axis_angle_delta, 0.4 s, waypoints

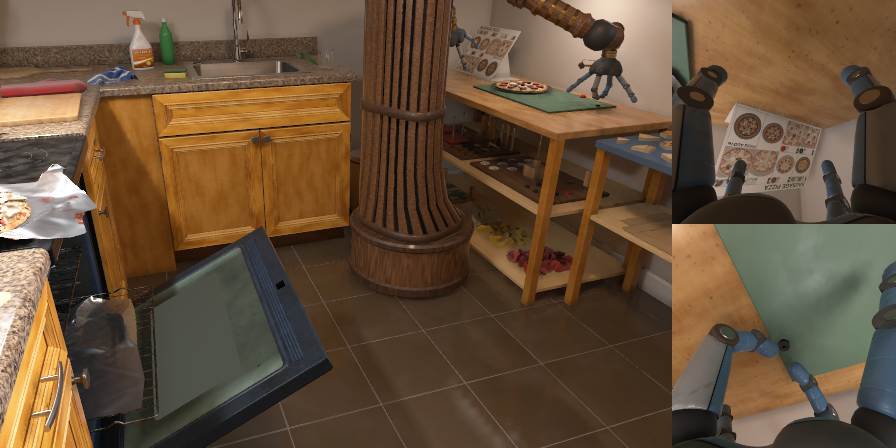R 641 -512 845, 0 0 -100, 100 -2 0, 28, tips 0 -24 163, 146 0 158, 0 24 163, -146 0 158. L 687 301 946, 58 10 -81, -68 60 -41, 195, tips 0 110 179, 110 0 179, 0 -110 179, -110 0 179. Base. Camera -1848 -1466 1353, 61 66 -43, 74 -68 0

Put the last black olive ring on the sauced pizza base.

right position: 0.0 0.1 -1.9; thumb: 0.0 0.0 0.0; index: 0.0 0.0 0.0; middle: 0.0 0.0 0.0; ring: 0.0 0.0 0.0
left position: 0.0 0.0 0.0
base: 0.0 0.0 0.0
